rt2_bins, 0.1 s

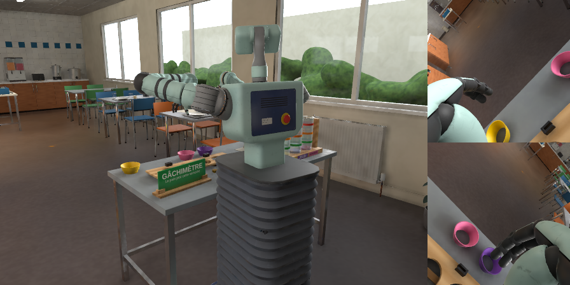R 534 -95 354, -1 0 -100, 99 14 -1, 38, tips 13 14 104, 18 64 106, 4 65 105. L 528 120 354, 0 0 -100, -99 -14 0, 81, tips 13 23 96, 18 -101 97, 3 -102 98. Base. Camera -994 822 621, 83 -49 -25, -51 -86 -1

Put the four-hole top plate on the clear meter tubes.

0 128 128 122 128 128 128 135 128 128 128 128 128 128 128 128 128 128 128 122 128 128 128 0 128 128 128 128 128 128 128 128 128 128 128 128
